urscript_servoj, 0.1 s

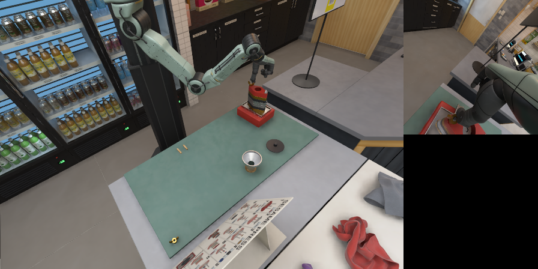R joints -60 36 99 30 -108 -37, 277 574 1071, 0 0 -100, -40 92 0, 45, tips 28 13 146, 20 103 150, 8 52 89, -13 48 79. Torso joints 678. Base. Camera 1157 56 1685, -68 12 -72, 27 96 -10
servoj([-1.0553, 0.6301, 1.7258, 0.5314, -1.8878, -0.6376])
rq_move(155)
set_thumb([0.028, 0.013, 0.146])
set_index([0.020, 0.103, 0.150])
set_middle([0.008, 0.052, 0.089])
set_ring([-0.013, 0.048, 0.079])
set_torso([0.678])
set_base([0.000, 0.000, 0.0000])

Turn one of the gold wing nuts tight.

servoj([-1.0673, 0.6291, 1.7123, 0.5304, -1.8716, -0.6430])
rq_move(118)
set_thumb([0.023, -0.003, 0.145])
set_ring([-0.013, 0.049, 0.079])
set_base([0.000, 0.000, -0.0005])
